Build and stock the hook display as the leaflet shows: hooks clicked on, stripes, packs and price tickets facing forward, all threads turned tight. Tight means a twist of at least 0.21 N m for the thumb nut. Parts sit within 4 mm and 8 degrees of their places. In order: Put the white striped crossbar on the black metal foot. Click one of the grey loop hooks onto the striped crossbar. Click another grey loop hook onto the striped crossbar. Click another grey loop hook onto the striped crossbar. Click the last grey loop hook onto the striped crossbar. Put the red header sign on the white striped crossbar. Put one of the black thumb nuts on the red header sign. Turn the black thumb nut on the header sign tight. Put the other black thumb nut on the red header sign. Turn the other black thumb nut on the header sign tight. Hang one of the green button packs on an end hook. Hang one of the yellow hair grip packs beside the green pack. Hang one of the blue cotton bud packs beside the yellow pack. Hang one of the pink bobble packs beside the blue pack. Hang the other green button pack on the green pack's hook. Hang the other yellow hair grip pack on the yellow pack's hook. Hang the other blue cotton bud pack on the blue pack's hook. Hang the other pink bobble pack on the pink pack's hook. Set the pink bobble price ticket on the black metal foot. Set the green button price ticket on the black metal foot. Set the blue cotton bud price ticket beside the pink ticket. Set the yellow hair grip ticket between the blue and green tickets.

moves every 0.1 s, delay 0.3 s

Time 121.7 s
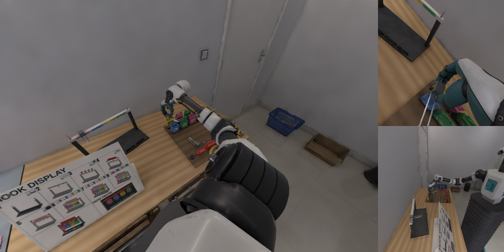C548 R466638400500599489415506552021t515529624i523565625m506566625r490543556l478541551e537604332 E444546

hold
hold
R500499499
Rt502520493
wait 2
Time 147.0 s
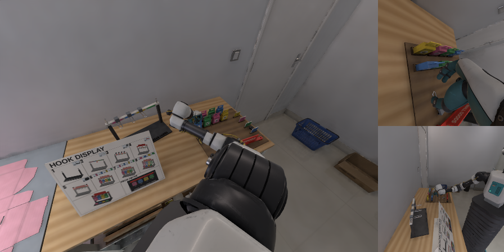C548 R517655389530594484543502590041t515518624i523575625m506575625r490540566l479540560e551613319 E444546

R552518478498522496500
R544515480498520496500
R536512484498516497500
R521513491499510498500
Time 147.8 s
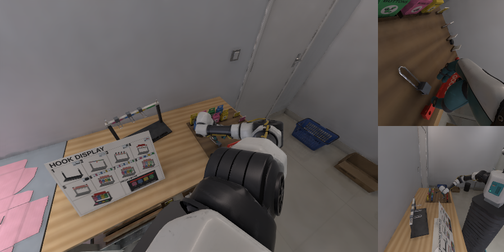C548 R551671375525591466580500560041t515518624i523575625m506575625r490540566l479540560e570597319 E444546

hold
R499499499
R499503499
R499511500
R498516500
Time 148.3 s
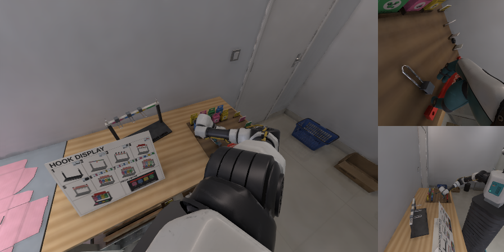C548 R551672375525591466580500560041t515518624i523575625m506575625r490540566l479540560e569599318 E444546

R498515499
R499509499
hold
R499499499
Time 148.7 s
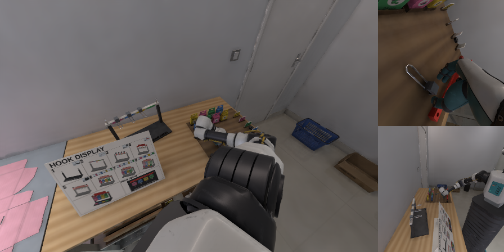C548 R550677375525591466580500560041t515518624i523575625m506575625r490540566l479540560e565608314 E444546

hold
hold
hold
hold
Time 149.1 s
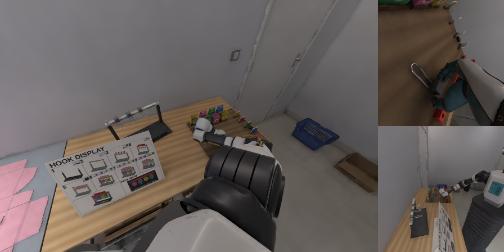C548 R551679375525591466580500560041t515518624i523575625m506575625r490540566l479540560e564609313 E444546

R498498500
hold
R498499500
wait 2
Rt500506500i500495500m500495500
Rt500512500i500489500m500489500
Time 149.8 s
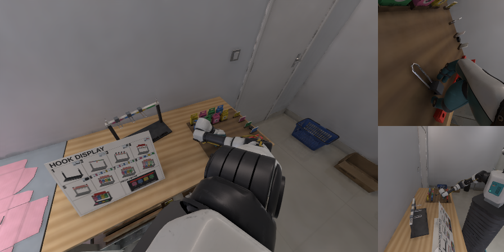C548 R550679375525591466580500560041t515518624i523575625m506575625r490540566l479540560e564610313 E444546

Rt500512500i500489500m500489500
Rt501504500i500499500m500499500
Rt502516495i499493498m500493497r500500498l500500498
Rt503529488i498486495m499487494r500500497
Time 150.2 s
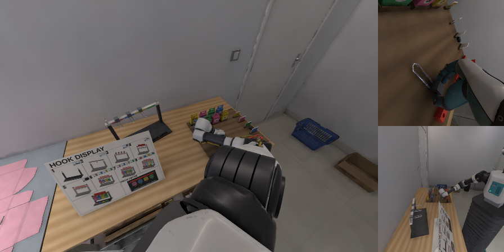C548 R550679375525591466580500560023t515528624i523566625m506566625r490540566l479540560e564610313 E444546

R499496499500499500500t504537482i498480493m499481492l500500497
R498487500500498500500t504534484r500500497
R496477503499496500500i498480493r500500497l501500498
R490473510497489501500r500500497l501501498
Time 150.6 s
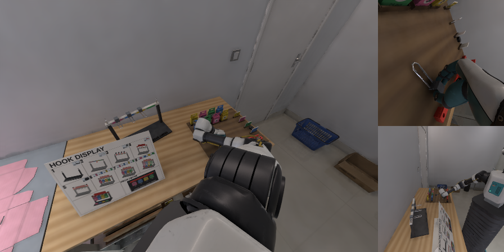C548 R550679375525591466580500560018t515532623i523565625m506565624r490540564l479540557e564609313 E444546

R482474516495481502500t504532485i497482494r500500497l501501498
R476473520493475502500t503530487i497484495m499485494r500500497l500500498
R474472522492472502500t503527489i497485495m499486495l500500498
R474471523493471502500t503525490i498486495m499487495r500501497l500500498
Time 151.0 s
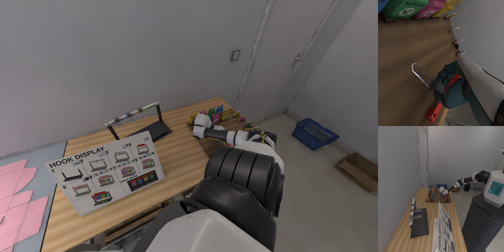C548 R546669379530590467569504572018t515532623i524564625m507565624r490540561l479540555e567600319 E444546

R473471523493471502500t502523491i498487495m499488495l500501498
R473471522493471502500t502521492i499488496m499489495
R473470522494471502500t502520493m499489496r499501499l500501499
R474471521494472502500
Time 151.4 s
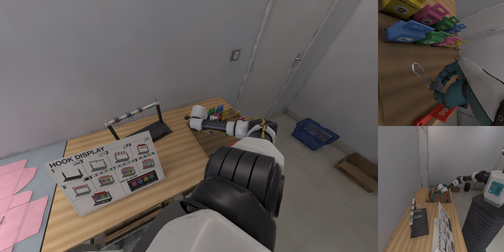C548 R536658389540587472534514593018t515532623i523565625m506565625r491541557l479541552e567592325 E444546

R475472521494472502500t502523491m500489495r499501499l500501499
R477475519495474503500t503524491i498487496m500488495r500502499
R480477516496477503500t503525491
R484481513497481502500t503526489i498486495m499487494
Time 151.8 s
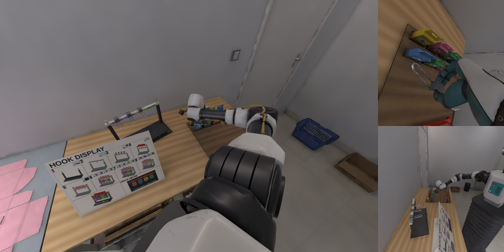C548 R526646399548586482493524597018t515531624i524565625m506565625r490542556l478542551e565582331 E444546

R488485510498486502500t503527489
R493492505499492501500t503526489
R497496501t503527489
hold
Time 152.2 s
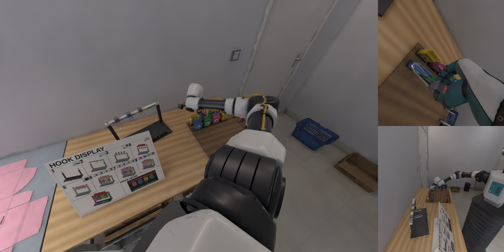C548 R519639405549587491465528589018t515531624i524564625m507564624r490543556l478542551e564576334 E444546

R500498499501500500500
hold
hold
Rt503526490m499488495
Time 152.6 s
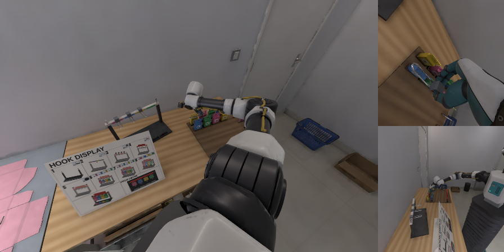C548 R518638406549587493462528588018t515531624i524564625m506564624r490543556l478542551e563577334 E444546

hold
R500498498
hold
Rt502525490i498487496
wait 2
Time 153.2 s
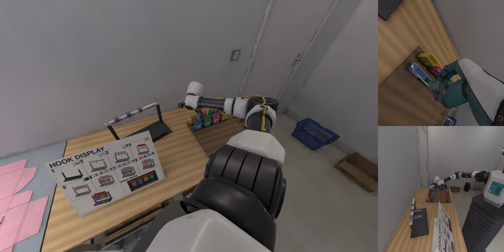C548 R518638406549587493462528588018t515531624i524564625m506564624r490543556l478542551e564576334 E444546

B499499503
B495495513
B491490528
B486484542
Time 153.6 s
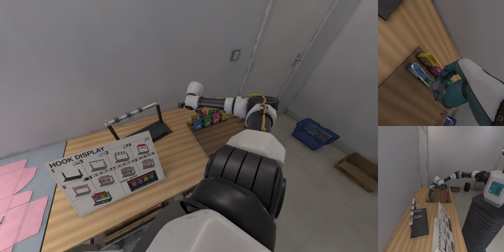C548 R518638406549587493462528588018t515531624i523565625m506564624r490543556l478542551e564576334 E444546

R503499499 B482480553
B480476562
B478474568
B477472572
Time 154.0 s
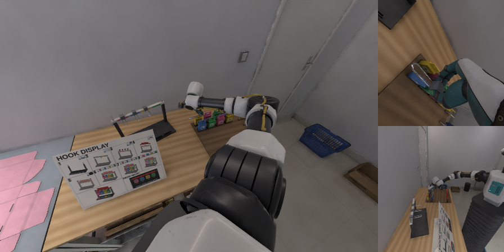C548 R519638407549587493463528588018t515531624i523565625m506564624r490543556l478542551e564575337 E444546

B477472572
B479474568
B480477562
B483481553
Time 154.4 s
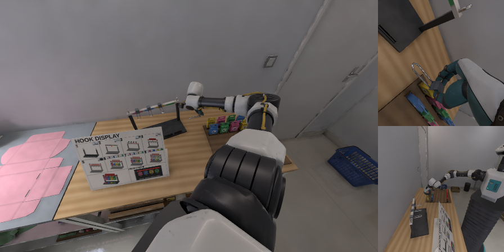C548 R518638406549587493462528588018t515531624i523565625m506564624r490543556l478542551e563574337 E444546

B487485541
B491490527
B495495512
hold
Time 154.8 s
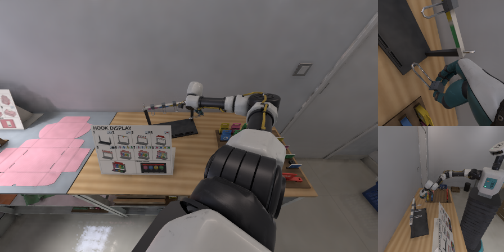C548 R518638406549587493462528588018t515531624i523565625m506564624r490543556l478542551e562574335 E444546

Rt502524491
hold
hold
hold
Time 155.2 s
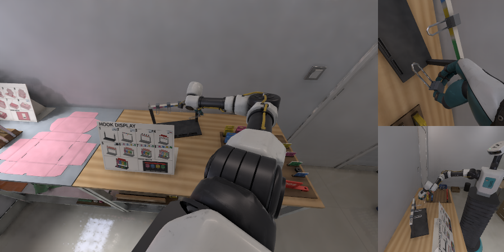C548 R518638406549587493462528588018t515531624i523565625m506564624r490543556l478542551e563574334 E444546

R497494502499495501500
R493489505498489502500e497495503
R489484509496484503500e497495503
R487482511496480504500e496501504
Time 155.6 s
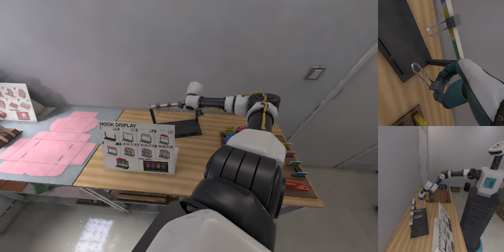C548 R518638406549587493462528588018t515531624i523565625m506564624r490543556l478542551e564573335 E444546

R485481513496476505500e495504503
R485478514496474506500
R487479513498473506500
R487481512500473507500
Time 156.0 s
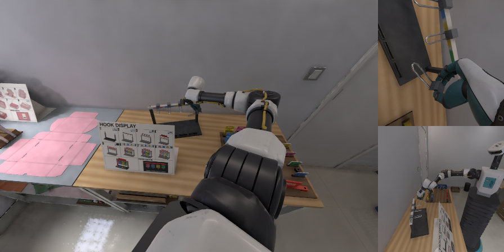C548 R513633411546589500440531574018t515531624i523565625m506564624r490543556l478542551e562572336 E444546

R488482513502473508500
R489487512502473509500
R490490514505473509500
R492495514507475510500
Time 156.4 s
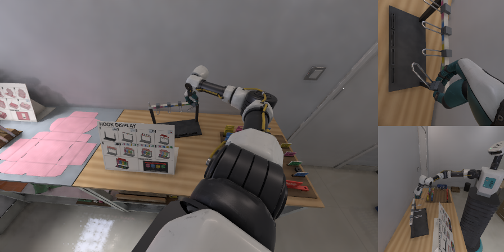C548 R507625418534593514414525544018t515531624i523564625m506564624r490543556l478542551e559574337 E444546

R495499514508477509500
R499501513508479509500
R501502510508482508500
R503504507507486506500
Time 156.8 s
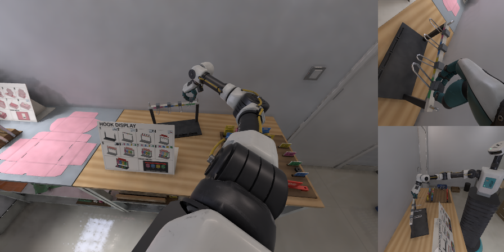C548 R503622425512595530401510510018t515531624i523564625m506564624r490543556l478542551e554579338 E444546

R503508503505492503500
R501512499502497501500
R500508498
hold
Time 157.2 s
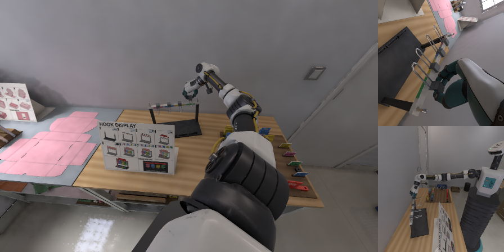C548 R502624430494591540401500486018t515531624i523564625m506564624r490543556l478542551e549581339 E444546

R500498497
hold
hold
hold
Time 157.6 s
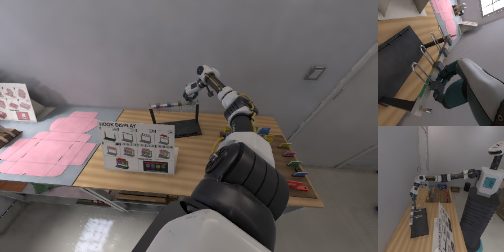C548 R502627430493591541401500485018t515531624i523564625m506564624r490543556l478542551e549582339 E444546

R500498498
R501500498499499500500
R501502498497498499500
R499504497497498499500
R498504497t501523491
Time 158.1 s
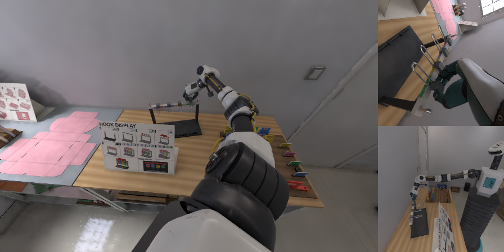C548 R503628430493591541401500485018t515531624i523564625m506564624r490543556l478542551e548582340 E444546

R500504497
R501503497500500500500
R500503497
R499502498
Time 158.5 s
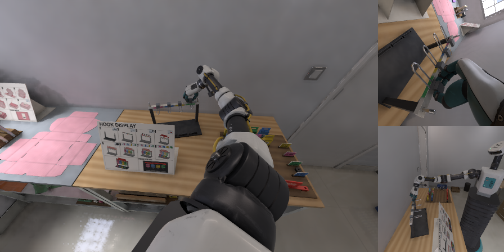C548 R503630430493592538402500483018t515531624i523564625m506564624r490543556l478542551e544584340 E444546

hold
R500499497
hold
Rt502525491
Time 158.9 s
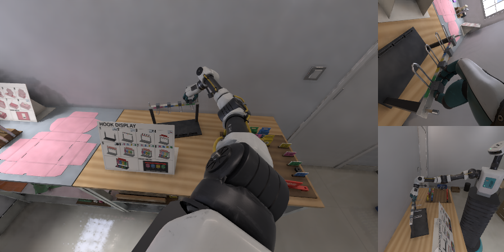C548 R502632430493592538402500483018t515531624i523564625m506564624r490543556l478542551e542585341 E444546

hold
Rt501513496i499493498m500494498
R500499498t500500499i500499500m500499500
Rt500498500i500502500m500502500
Rt500498500i500503500m500503500
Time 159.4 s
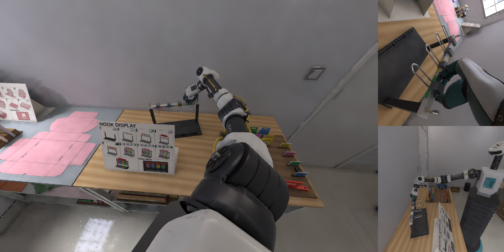C548 R503632430493592538402500483018t514531624i523564625m506564624r490543556l478542551e543585341 E444546

Rt500499500
hold
R499496498i500503501m500499500
R499493498m500499500
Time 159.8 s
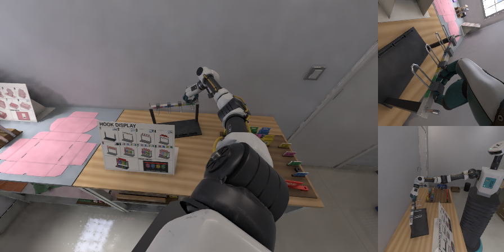C548 R503632430493592538402500483023t514528624i523565624m506567625r490543556l478542551e543585341 E444546

R500489498t500499500i500501500
R500488497m500501500r500499502l500499501
R500490497t501498501r500498506l501498505
Rr500498505l500498504
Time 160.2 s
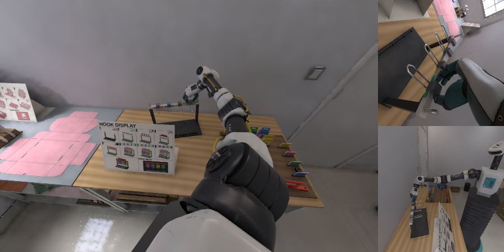C548 R503630430493592538402500483025t514527624i523568625m506567625r490543556l478542551e543584341 E444546

R500497497r500498504l501498506
Rr500498504l500499504
Ri501501501m500501501l501499504
R502497501t500506500i501497501m500496501r500500504
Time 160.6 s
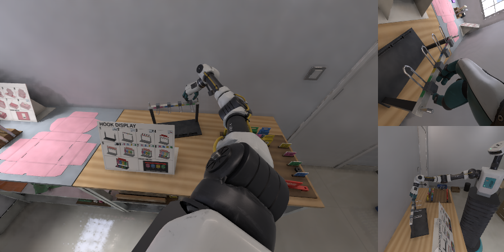C548 R503628430493592538402500483027t515525624i523567625m506568625r490541561l478540555e544583341 E444546

R504495506
R502496506i500494500m500495500
Rt500505500i500493500m500494500
Rt500504500i500493500m500494500
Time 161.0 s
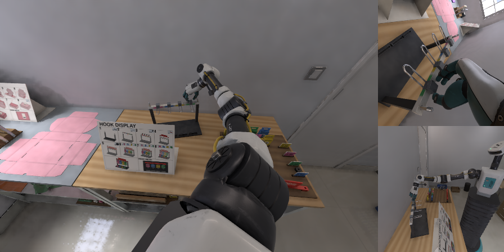C548 R504628432493592538401500483021t515529625i524566626m506565626r490540565l479539559e540583342 E444546

R501499497t500504500i500493500m500494500
Rt500505500
Rt501509497i499494498m500495498r500500499
Rt500502500i500499500m500499500r500501500
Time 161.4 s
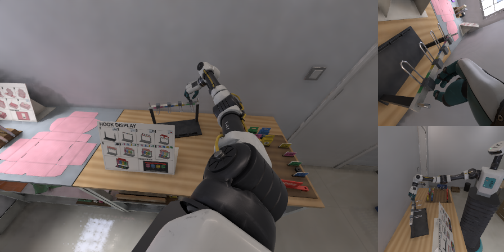C548 R504628433493592538402500483009t515534625i524558626m506558626r490540566l479539559e538582343 E444546

Ri500501500
Rr500500501
hold
R500498496
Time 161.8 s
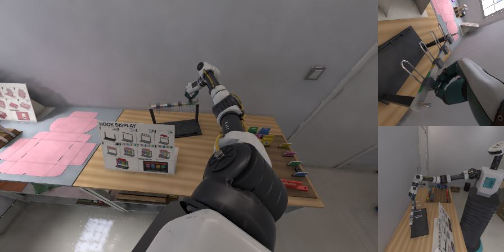C548 R504628433493592538402500483003t515538624i524555626m506556625r490541566l479539559e537582343 E444546

R500497495
R500497495
R500498495
hold
hold
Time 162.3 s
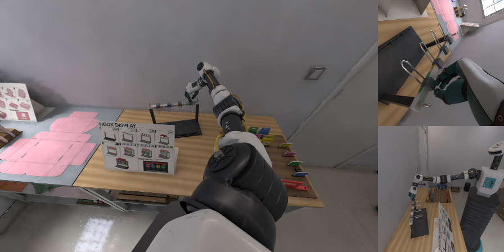C548 R504628433493592538402500483004t515537625i524556626m506556626r490540566l479539559e539583342 E444546

hold
R500500498
R500502499
R499504498
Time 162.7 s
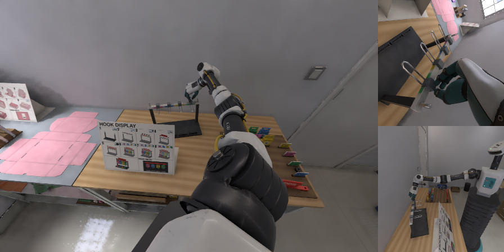C548 R504628433493592538402500483004t515537625i524556626m506556626r490540566l479539559e539583342 E444546

R499505497
R501507497
R501509498
R501511498i501504501
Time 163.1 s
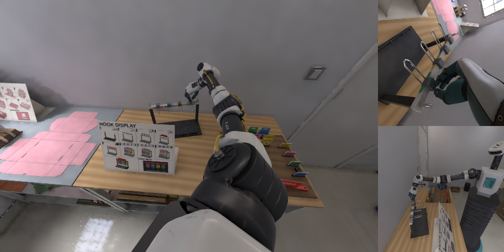C548 R504629433493592538402499483003t515537625i523554625m506556626r490540566l479539559e537583343 E444546

R502513498
R500500500500500500500i502506502
hold
R499500499i502505503
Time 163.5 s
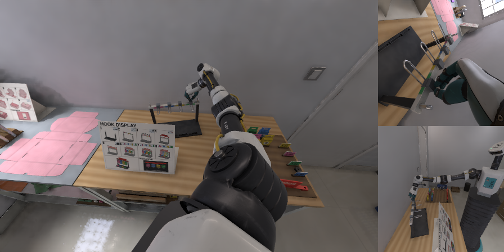C547 R503629434492592538402499483002t515537625i523552624m506556626r490540566l479539559e536583344 E444546

hold
Ri501504502
hold
Rt500499500i501506501m500501500
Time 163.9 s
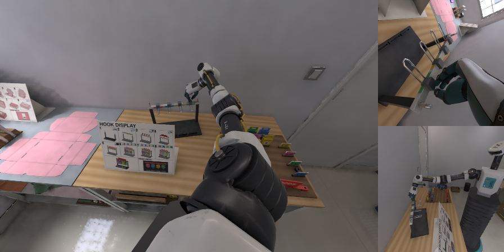C548 R503629434492592538402498483003t515537625i524555626m506556626r490540566l479539559e537583343 E444546

R499492497t500492500i501515500m500508500
R499479497i501517500
R489475490497503499500i499509499
R474482477493506498500i499499499
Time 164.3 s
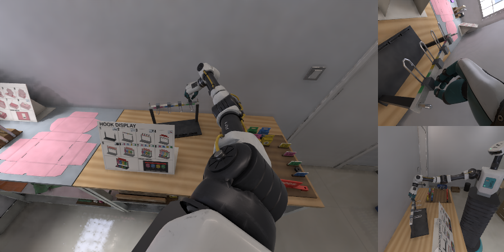C548 R503628434492592538402499483004t515537625i524556626m506557626r490540566l479539559e537583343 E444546

R463492465491509497500i499495500
R460498457490512497500
R460503453490513498500i500498500
R464505454491512499500
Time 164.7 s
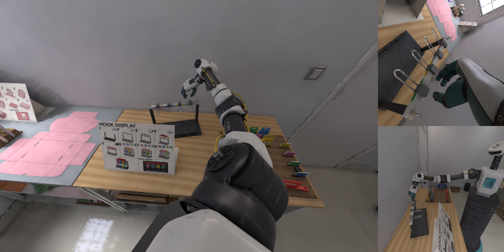C548 R496621428496595532401500488021t515530625i524568625m506564626r490540566l479539559e543584340 E444546

R470507459493511500500
R476509465495509500500
R484507476496507500500
R492503488
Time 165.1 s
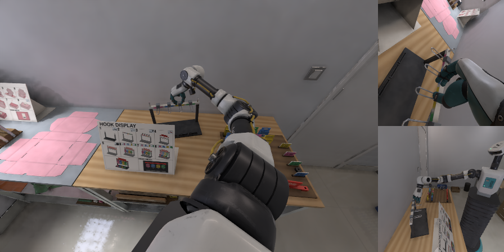C548 R480623409504598520400503506020t515529625i524564625m506564626r490540566l479539559e551587337 E444546

hold
hold
hold
hold
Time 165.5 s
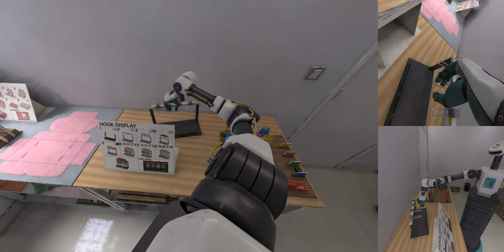C548 R475626401506599515401504514020t515529625i524564625m506564626r490540566l479539559e551589336 E444546

R500498499
R500498500
R500499501
R499499500
hold
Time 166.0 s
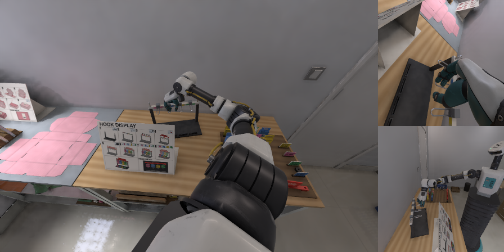C548 R475626401505599515401503514020t515529625i524564625m506564626r490540566l479539559e551589336 E444546

hold
hold
B500500495
B500500487
B500500478
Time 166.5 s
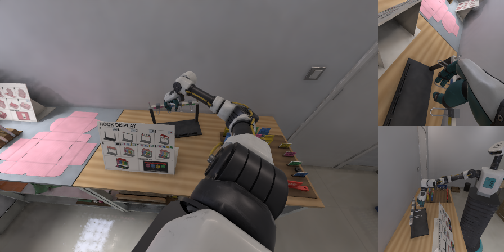C548 R475626401506599515401503514020t515529625i524564625m506564626r490540566l479539559e551590336 E444546

B500500470
B499500463
B499500455
B500500448
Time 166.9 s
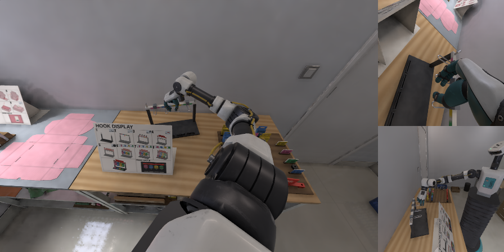C548 R475627401506599515401504514020t515529625i524564625m506564626r490540566l479539559e552590335 E444546

B500501443
B499501437
B499500431
B499500427
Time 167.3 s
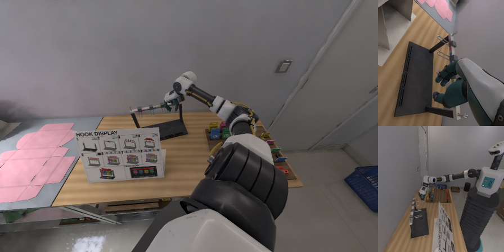C548 R475626401505599515401503514020t515529625i524564625m506564626r490540566l479539559e553590334 E444546

B499500424
B500500420
R500498498 B500501418
B499501417
